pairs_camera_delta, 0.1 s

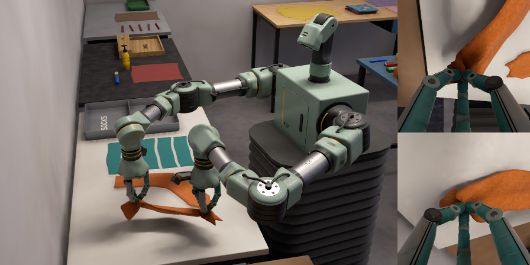R -200 204 1488, 2 88 47, 71 32 -63, 0, tips 0 -6 147, 8 6 148, -7 5 146. L 20 226 1431, 2 89 47, -73 -30 61, 2, tips 0 7 148, 8 -7 147, -8 -7 148. Base. Camera 977, -2 -88 -47

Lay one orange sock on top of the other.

R: position x=+1 y=-2 z=+1 grip=+27 thumb thumb_x=+0 thumb_y=+24 thumb_z=-16 index index_x=-30 index_y=-18 index_z=-25 middle middle_x=+27 middle_y=-16 middle_z=-22 | L: position x=+0 y=+0 z=+0 grip=+26 thumb thumb_x=+0 thumb_y=-26 thumb_z=-17 index index_x=-28 index_y=+18 index_z=-24 middle middle_x=+29 middle_y=+19 middle_z=-25 | base forward=+0 left=+0 turn_left=+0.0
